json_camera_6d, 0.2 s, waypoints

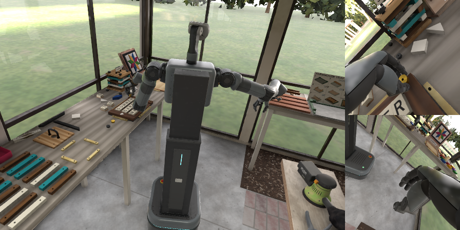R 713 -40 1764, -6 87 50, -94 -22 27, 44, tips 17 17 124, 26 77 125, 6 77 124, -13 40 67. L -373 -183 1924, -8 86 51, 84 33 -43, 19, tips 16 -27 124, 25 -62 125, 6 -62 124, -14 -42 56. Base. Camera 1744, 8 -86 -51
{"right": {"position": [0.713, -0.040, 1.764], "rotation": [-0.340, 0.451, -0.825, -0.939, -0.219, 0.267], "gripper": 0.044, "thumb": [0.017, 0.017, 0.124], "index": [0.026, 0.077, 0.125], "middle": [0.006, 0.077, 0.124], "ring": [-0.013, 0.040, 0.067]}, "left": {"position": [-0.373, -0.183, 1.924], "rotation": [0.539, -0.389, 0.747, 0.838, 0.334, -0.432], "gripper": 0.019, "thumb": [0.016, -0.027, 0.124], "index": [0.025, -0.062, 0.125], "middle": [0.006, -0.062, 0.124], "ring": [-0.014, -0.042, 0.056]}, "base": [0.000, 0.000, 0.000]}

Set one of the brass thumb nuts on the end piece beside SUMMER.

{"right": {"position": [0.713, -0.040, 1.764], "rotation": [-0.340, 0.451, -0.825, -0.939, -0.219, 0.267], "gripper": 0.044, "thumb": [0.017, 0.016, 0.124], "index": [0.026, 0.077, 0.125], "middle": [0.006, 0.076, 0.124], "ring": [-0.013, 0.040, 0.066]}, "left": {"position": [-0.373, -0.181, 1.926], "rotation": [0.540, -0.390, 0.746, 0.838, 0.333, -0.432], "gripper": 0.004, "thumb": [0.019, -0.050, 0.117], "index": [0.024, -0.048, 0.121], "middle": [0.006, -0.054, 0.121], "ring": [-0.013, -0.042, 0.057]}, "base": [0.000, 0.000, 0.000]}
